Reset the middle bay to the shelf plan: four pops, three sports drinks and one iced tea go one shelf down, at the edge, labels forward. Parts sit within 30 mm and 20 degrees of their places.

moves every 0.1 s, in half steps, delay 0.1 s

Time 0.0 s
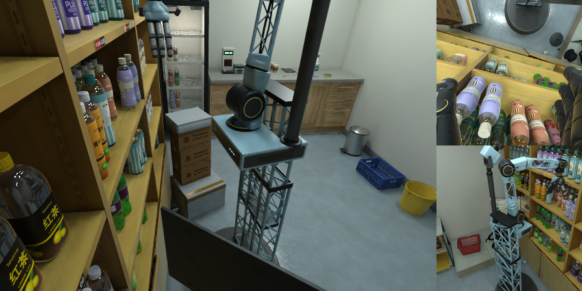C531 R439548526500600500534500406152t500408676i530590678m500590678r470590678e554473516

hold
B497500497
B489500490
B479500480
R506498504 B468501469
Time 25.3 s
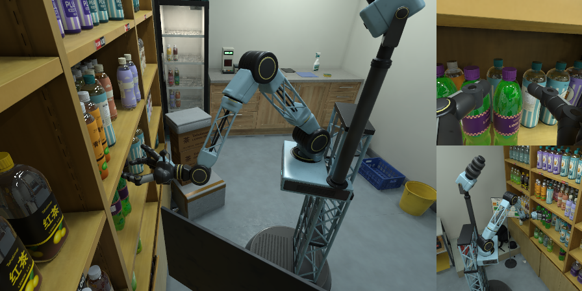C531 R417648443400500506506500600055t500460676i530624657m500538678r470620661e540554484

R436500504t500506500m500495500
R448500504t500506500m500494500
R464498501t500506500m500494500
R482500501t500506500m500494500
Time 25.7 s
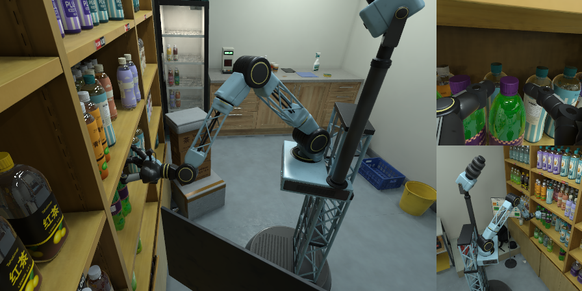C531 R405648444400500505505500600042t500466676i530624657m500531678r470620661e535559485

R494500502t500506500m500494500
Rt500506500m500494500
Rt500506500m500494500
Rt500506500m500494500
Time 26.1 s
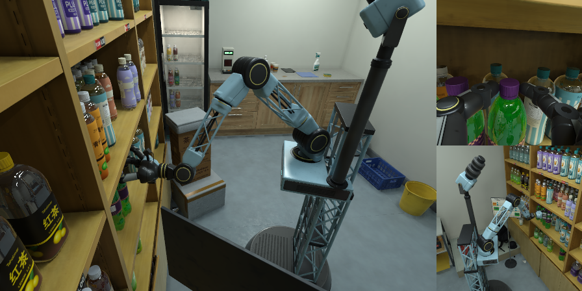C531 R403648444400500505505500600028t500473676i530624657m500525678r470620661e534560485

Rt500505498i500499501m500492497
Rt500514494i500494505m500478491r500501499
Rt500523490i500493506m500465483r500498502
Rt500525489i500492506m500463481r500494504
Rt500525489i500492506m500462481r500493505
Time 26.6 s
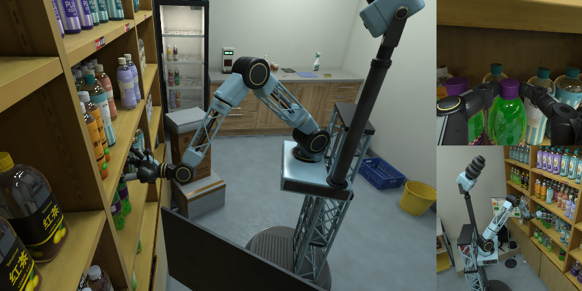C531 R403648444400500505505500600024t500476676i530620661m500523678r470618663e534560485

Ri500492506r500493505
Ri500492505r500492505
R500496500i500492505r500492505
R500494500i500492505r500494504
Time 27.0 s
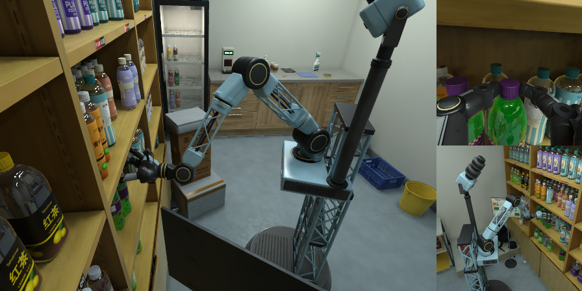C531 R403648444400500505505500600023t500476675i530610668m500522678r470609669e534560485

R500488500i500492505r500494503
R502482502i500492504r500496502
R502482502
Ri500495502r500497501
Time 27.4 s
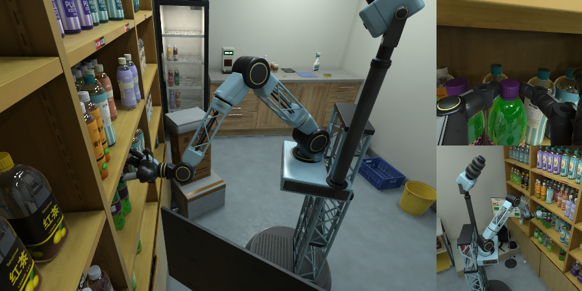C531 R403647444400500505505500600023t500476675i530600674m500522678r470601674e534559485

R500492500
Ri500497501r500496502
Rr500496502
hold
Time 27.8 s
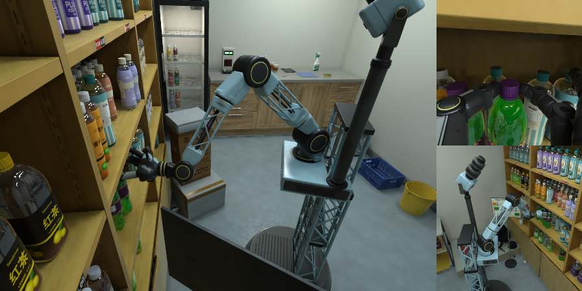C531 R403646444400500505505500600023t500476675i530595676m500522678r470598675e535558485

hold
R504494500
hold
hold
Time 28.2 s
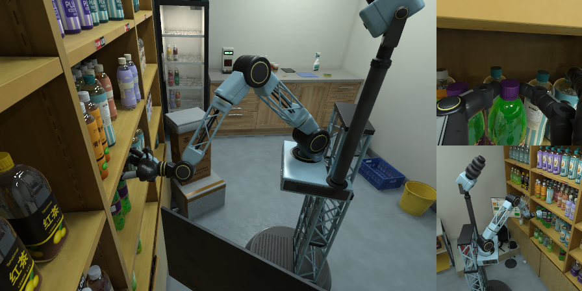C531 R403646444400500505505500600023t500476675i530594676m500522678r470595677e535558485

hold
R512496504
R524496505
R540494507
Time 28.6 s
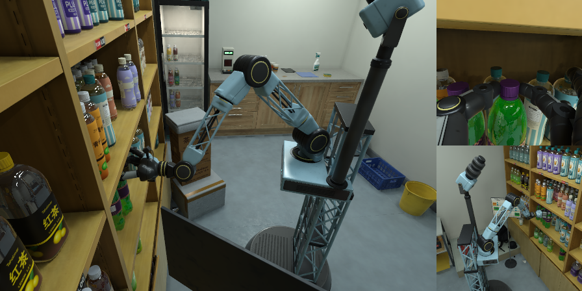C531 R404646444400500505505500600023t500476675i530594676m500522678r470595677e535558485

R554494508
R570496510
R580498510
R590500515500502500500
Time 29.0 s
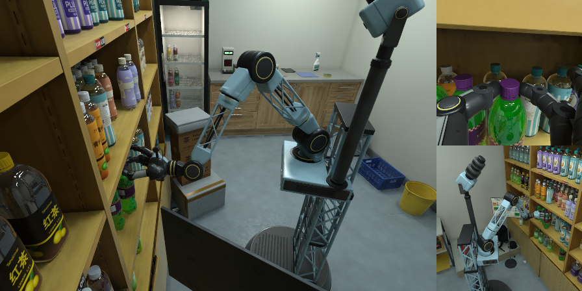C531 R414646446400500505505500600023t500476675i530594676m500522678r470595677e540554486

R593506521500504500500e534474495
R585516531500506502500e526482493
R571524538500508502500
R555538548500510500500
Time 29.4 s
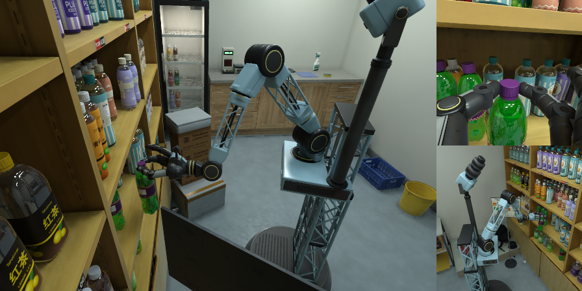C531 R432647449400500506506500600023t500476675i530594676m500522678r470595677e546548486

R540546553500512500500
R524558563500514500500
R508568568500516500500
R498574574500518500500
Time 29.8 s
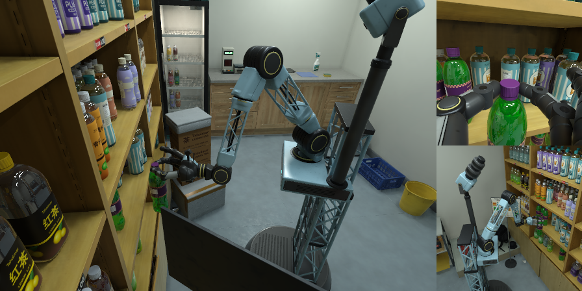C531 R441656460401500513513500599023t500476675i530594676m500522678r470595677e543551485

R494578576500520500500
R490580578500520502500
R488580580500520502500
R490580580500520500500
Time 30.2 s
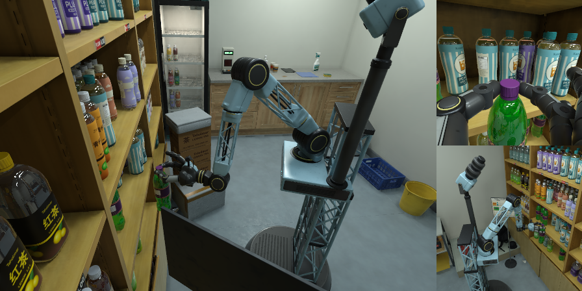C531 R440672475403500526526500597023t500476675i530594676m500522678r470595677e532562485

R492578578500520500500
R490576578500520500500
R490578578500520500500e450572506
R490578578500518500500e454572509
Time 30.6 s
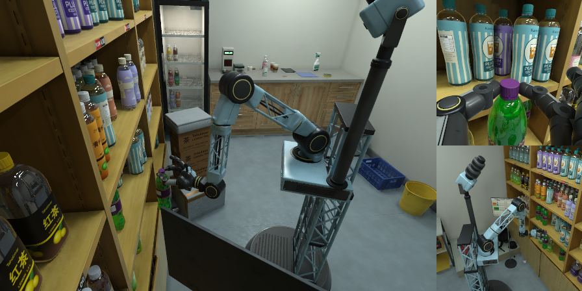C531 R438689491408500539539500592023t500476675i530594676m500522678r470595677e520577487

R492580578500518500500
R490578578500518500500
R490576578500520500500
R490578578500520500500
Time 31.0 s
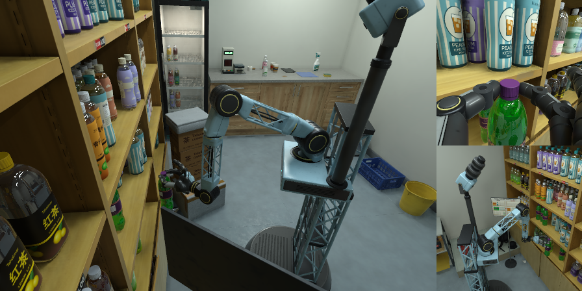C531 R436706507413500550550501587023t500476675i530594676m500522678r470595677e510592489

R486578576500518498500
R480574569500516498500
R470566561500516500500
R458558549498514500500
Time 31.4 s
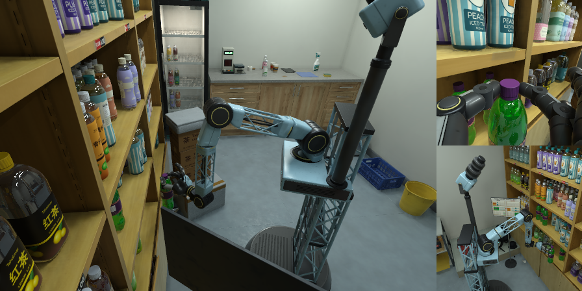C531 R433722523421500561561500579023t500476675i530594676m500522678r470595677e503608495

R447552540498510500500
R437540534500508500500
R429532528
R421520524500502500500
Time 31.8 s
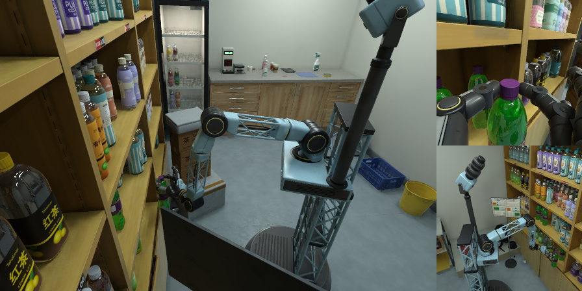C531 R423734532426500568568500574023t500476675i530594676m500522678r470595677e499622499

R419512522
R425506520
R435500520e496522510
R449498520e498514510
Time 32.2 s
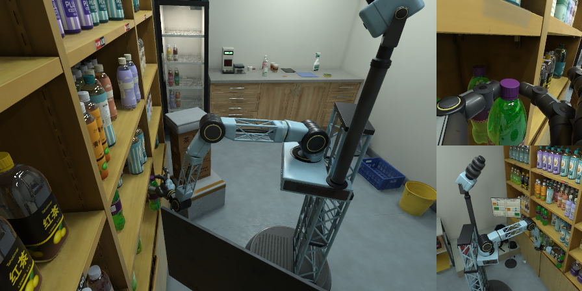C531 R407738537428499569569500572023t500476675i530594676m500522678r470595677e498630502

R461496521e498510512
R473500519e498510512
R484502515e498510508
R492506508e500508500
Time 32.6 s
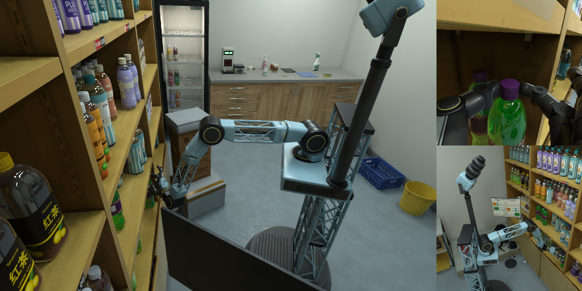C531 R399739542427500569569500573023t500476675i530594676m500522678r470595677e497634504

R498506502e500506498
R500506498500500500500
R500504500
R502506500
